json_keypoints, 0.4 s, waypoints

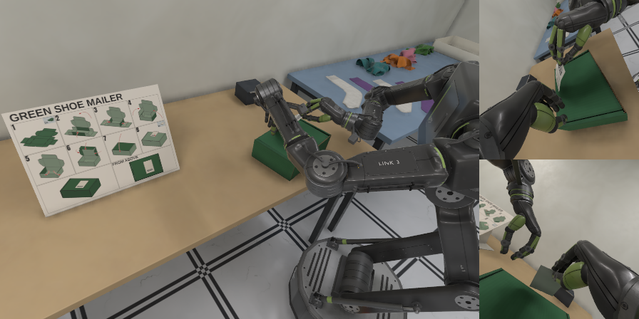R 462 -71 973, 81 -3 -58, 58 -2 81, 0, tips 15 39 124, 22 50 125, 4 51 124, -12 48 120, -28 49 109. L 529 37 940, 0 -5 -100, 0 100 -5, 12, tips 15 -33 124, 21 -60 125, 4 -60 125, -12 -61 121, -27 -63 110. Base. Camera 329 862 1516, 27 -70 -66, -89 -45 12
{"right": {"points": [363.9, -67.2, 1043.1, 455.8, -70.9, 965.3, 467.4, -71.4, 981.6], "thumb": [15.2, 39.2, 123.6], "index": [21.7, 50.0, 125.5], "middle": [4.5, 50.6, 124.1], "ring": [-11.9, 47.8, 120.5], "little": [-27.9, 49.2, 109.4]}, "left": {"points": [529.5, 42.8, 1059.6, 529.4, 53.4, 939.0, 529.2, 21.4, 940.4], "thumb": [15.2, -33.2, 124.3], "index": [21.0, -60.0, 125.0], "middle": [4.1, -60.4, 125.4], "ring": [-12.3, -61.0, 121.4], "little": [-27.3, -63.3, 109.6]}, "base": [0.0, 0.0, 0.000]}

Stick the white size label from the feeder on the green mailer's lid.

{"right": {"points": [365.1, -67.3, 1042.0, 456.9, -70.9, 964.1, 468.5, -71.4, 980.4], "thumb": [16.9, 49.4, 120.3], "index": [20.6, 42.9, 122.8], "middle": [4.7, 46.2, 121.7], "ring": [-11.9, 47.9, 120.5]}, "left": {"points": [529.8, 43.0, 1059.3, 529.5, 53.6, 938.7, 529.4, 21.6, 940.2], "thumb": [15.3, -33.0, 124.3], "index": [21.0, -60.1, 125.0], "middle": [4.1, -60.0, 125.8], "ring": [-12.3, -60.6, 121.1], "little": [-27.4, -63.2, 109.7]}, "base": [0.0, 0.3, 0.000]}
